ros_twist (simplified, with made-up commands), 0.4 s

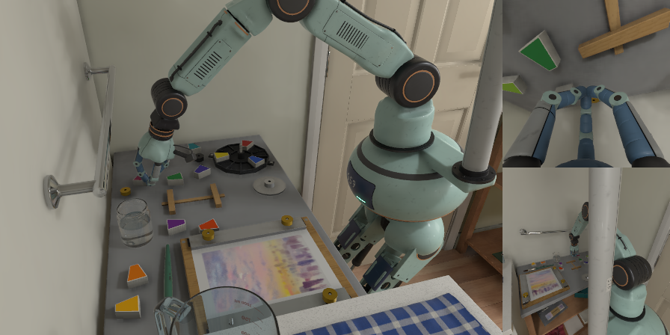R 633 -104 868, 29 -18 -94, 79 60 13, 0, tips 0 -8 146, 6 4 147, -7 4 147. Base. Camera 598 806 1425, -23 -83 -51, -96 26 0

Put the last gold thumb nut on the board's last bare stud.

twist: {linear: {x: 0.128, y: -0.017, z: -0.008}, angular: {x: 0.00, y: 0.01, z: 0.02}}
gripper: {position: 0.000}
thumb: {thumb_x: 0.000, thumb_y: 0.000, thumb_z: 0.000}
index: {index_x: -0.004, index_y: -0.002, index_z: 0.000}
middle: {middle_x: 0.000, middle_y: 0.000, middle_z: 0.000}
cmd_vel: {linear: {x: 0.000, y: 0.000}, angular: {z: 0.000}}
